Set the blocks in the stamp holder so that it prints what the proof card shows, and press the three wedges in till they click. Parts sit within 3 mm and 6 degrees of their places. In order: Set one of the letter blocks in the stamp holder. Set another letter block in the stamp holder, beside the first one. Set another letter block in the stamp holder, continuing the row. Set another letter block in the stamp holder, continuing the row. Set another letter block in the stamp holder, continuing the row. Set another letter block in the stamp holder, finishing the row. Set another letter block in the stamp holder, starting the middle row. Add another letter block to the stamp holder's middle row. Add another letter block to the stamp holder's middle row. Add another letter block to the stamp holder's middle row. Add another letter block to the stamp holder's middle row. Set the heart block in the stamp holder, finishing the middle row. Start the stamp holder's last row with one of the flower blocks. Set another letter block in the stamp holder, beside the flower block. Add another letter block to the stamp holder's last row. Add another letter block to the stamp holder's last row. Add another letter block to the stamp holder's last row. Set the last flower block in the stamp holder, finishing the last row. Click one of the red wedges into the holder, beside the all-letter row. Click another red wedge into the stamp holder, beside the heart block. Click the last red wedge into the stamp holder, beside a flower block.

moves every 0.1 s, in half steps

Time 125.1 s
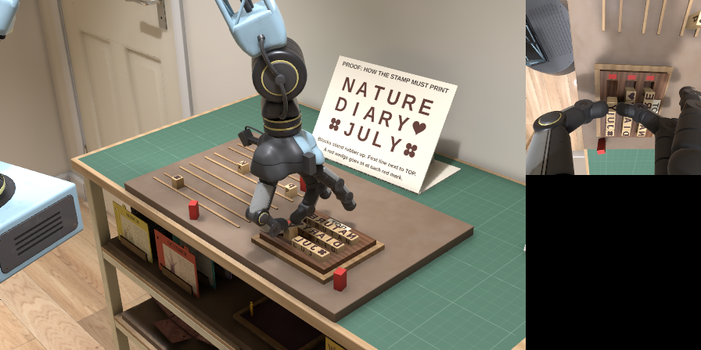C527 R504656512502600502576497565010t500480658i530613666m500514660r470612666e449485503

hold
hold
R500504500
R501508497
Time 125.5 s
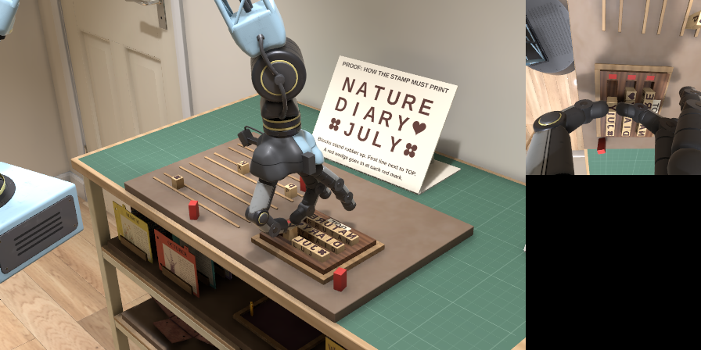C527 R504656512503600502576497565010t500480658i530613666m500514660r470612666e449485503

R501510497
R502510499
R500512500
R500512500
